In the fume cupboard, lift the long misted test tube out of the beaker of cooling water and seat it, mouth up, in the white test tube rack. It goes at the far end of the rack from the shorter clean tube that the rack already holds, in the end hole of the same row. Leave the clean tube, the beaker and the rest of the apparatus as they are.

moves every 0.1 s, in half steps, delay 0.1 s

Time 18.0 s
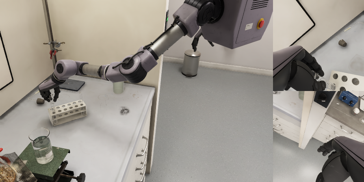C532 R616638609538589476417545534096t515488623i526605624m505606625r484606622l460602603e663517628 L400666489497600498597503476011t515469624i521444625m505442625r488457556l472460551e501605456

Lt501491497i500502499m500507496
Lt500497499i500501500m500503499
Lt500501500i500499500m500499500
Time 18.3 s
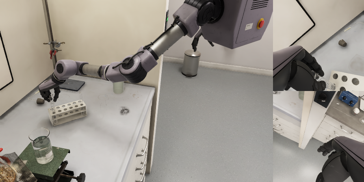C532 R616638609538589476417545534096t515488623i526605624m505606625r484606622l460602603e663517628 L400666489497600498597503476011t515469624i521444625m505442625r488457556l472460551e501605456

hold
Li500499500m500499500
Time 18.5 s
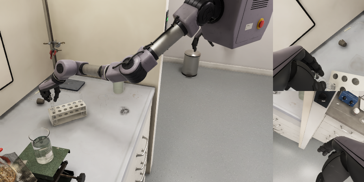C532 R616638609538589476417545534096t515488623i526605624m505606625r484606622l460602603e663517628 L400666489497600498597503476013t515470624i521444625m505441625r488457556l472460551e501605456

Lt500501500i500499500m500499500
Lt500503500i500496500m500497500
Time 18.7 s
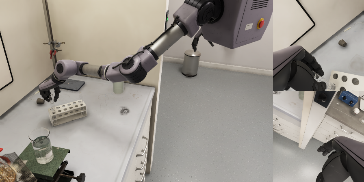C532 R616638609538589476417545534096t515488623i526605624m505606625r484606622l460602603e663517628 L400666489497600498597503476014t515471624i521443625m505440626r488457556l472460551e501605456

Lt500507500i501491500m500491499r500501503l500501502
Lt500507500i501488500m500490499r500503506l500501504
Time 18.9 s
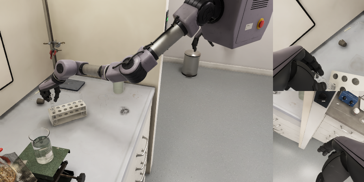C532 R616638609538589476417545534096t515488623i526605624m505606625r484606622l460602603e663517628 L400666489497600498597503476018t515472624i522441625m505438625r488457556l472460551e501605456

Lt500504500m500493500r500503507l500501504
Lt500501500r500502506l500501505
